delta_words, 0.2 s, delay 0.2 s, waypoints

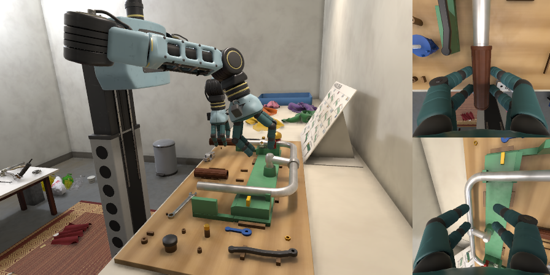R 127 202 629, 35 93 -12, -88 37 29, 39, tips 19 -28 131, 19 28 131, -19 28 131, -19 -28 131. L 47 296 1005, 6 100 -2, -32 0 -95, 26, tips 19 21 131, 19 -21 131, -19 -20 131, -19 21 131. Base. Camera 364, -2 26 96, 100 6 0

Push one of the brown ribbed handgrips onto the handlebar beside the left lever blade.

R right 0 open 1t500500500i500500500m500500500r500499500 L right 9 near 3 tipaway 0 close 15t500499499i500504498m500503498r500496499 B500500500
